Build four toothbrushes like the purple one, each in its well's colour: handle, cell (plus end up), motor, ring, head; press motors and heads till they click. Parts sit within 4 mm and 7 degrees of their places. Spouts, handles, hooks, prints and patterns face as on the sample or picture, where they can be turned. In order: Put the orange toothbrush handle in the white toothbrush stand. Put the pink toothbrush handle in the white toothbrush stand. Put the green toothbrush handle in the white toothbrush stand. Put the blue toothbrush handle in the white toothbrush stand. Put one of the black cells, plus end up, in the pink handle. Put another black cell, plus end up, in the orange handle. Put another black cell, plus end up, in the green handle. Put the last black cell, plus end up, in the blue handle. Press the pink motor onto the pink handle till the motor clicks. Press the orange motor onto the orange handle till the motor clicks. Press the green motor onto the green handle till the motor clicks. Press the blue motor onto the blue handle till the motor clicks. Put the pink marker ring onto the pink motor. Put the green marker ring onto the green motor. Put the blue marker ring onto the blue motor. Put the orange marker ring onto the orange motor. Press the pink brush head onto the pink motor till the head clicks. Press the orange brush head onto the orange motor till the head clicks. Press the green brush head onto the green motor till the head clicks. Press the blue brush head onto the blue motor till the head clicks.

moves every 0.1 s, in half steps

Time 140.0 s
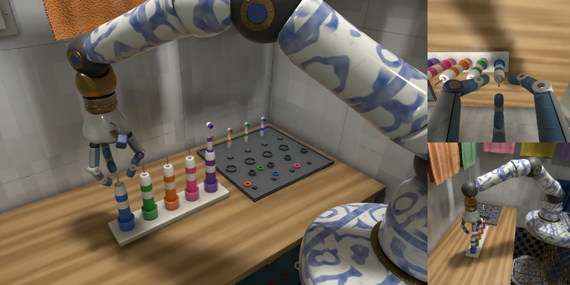C530 R446598393501600499400501492039t500472646i524514646m476514646e517514364

R520480511
R538498520501500502500
R552502529
R560502533502500500500
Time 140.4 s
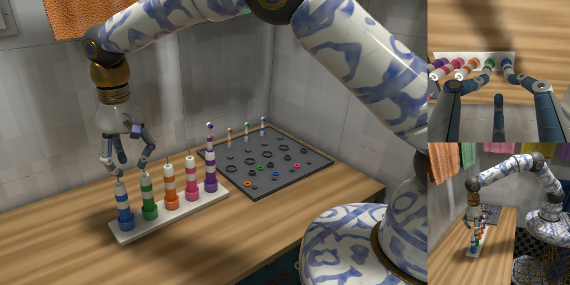C530 R453596397500600500400500492040t500472646i524514646m476514646e523508364

R549502527
R535500519
R518500509500500500500
hold
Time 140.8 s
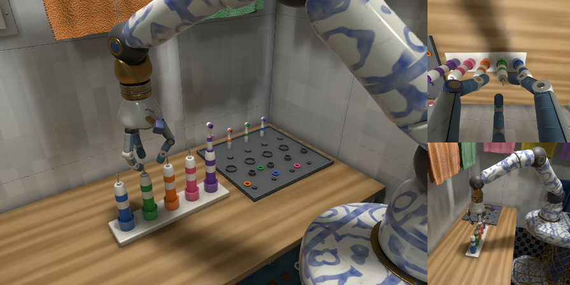C530 R461596402500600500400500492040t500472646i524514646m476514646e527504365

hold
R500500500
hold
Rt500492503i507504503m493504503
Rt500475505i522513505m478513505
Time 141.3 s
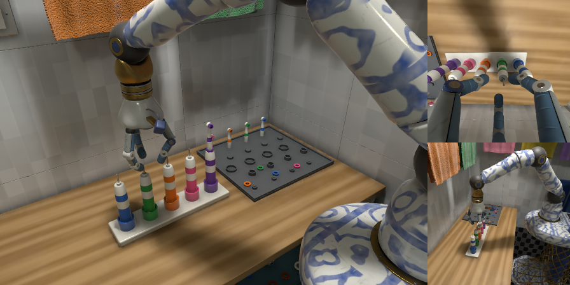C530 R461596402500600500400500492043t500471647i525515647m475515647e527504365

Rt500460503i537521503m463521503
Rt500457497i539522497m461522497
Rt500470495i527516495m473516495
hold
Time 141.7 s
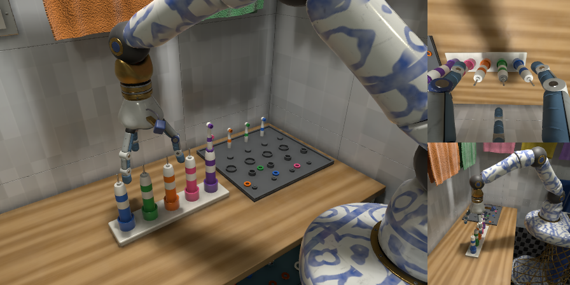C530 R461596402500600500400500492136t500423648i566538649m434538649e527504365

hold
Ri502501499
Rt500499500
R500496500t500505500i498499500m502499500
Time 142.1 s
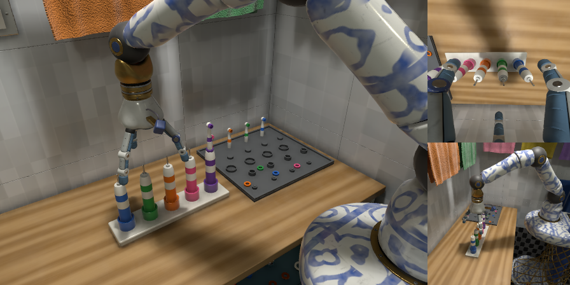C530 R461596402500600500400500492142t500418647i570541647m430541647e527504365

R500484500t500513500i493496500m507496500
R500466500i490494500m510494500
R500440500t500509500i491494500m509495500
R502420500t500506500i491494500m509495500
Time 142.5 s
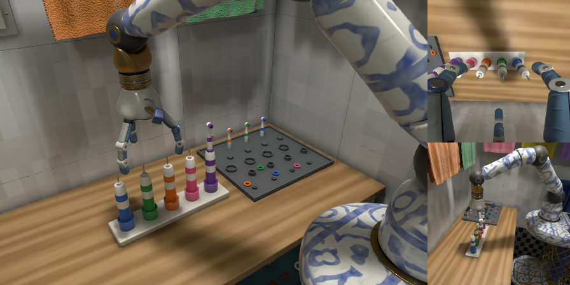C530 R461589402500600500400500492123t500431647i561535647m439535647e529502365

R509412504t500505500i491494500m509495500
R518416511500498500500t500505500i490495500m509495500
R540440522500494500500t500505500i490495500m509495500
R562466534499492498500t500506500i490495500m509495500
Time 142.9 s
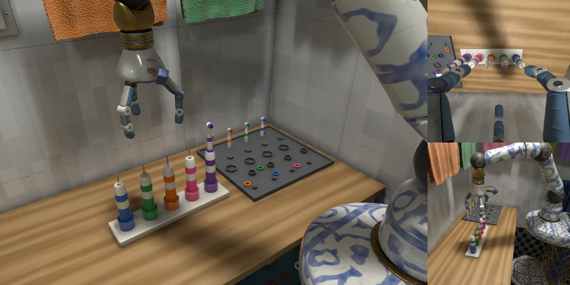C530 R466572404499600501401499490103t500438647i550529647m450529647e536496364

R580494544499490498500t500507500i490494500m509494500e543474502
R589516549500486500500t500508499i490494498m509494499e545476503
R593526550500484500500t500508500i490494494m510494496e544478507
R592530552500484500500t500508500i490494490m510494492
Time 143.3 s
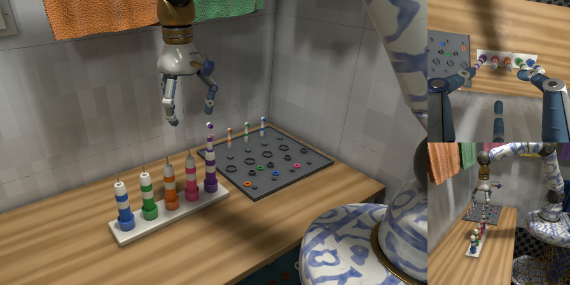C530 R484574414499600500402499480078t500447646i537521645m461522646e546491365

R590532551500482498500t500508500i489494488m511494488
R591532549500480498500t500511494i490494491m510494489
R591532549500480498500t500512490i491495495m509495493
R591534549500480500500t500511488i493496498m509495497
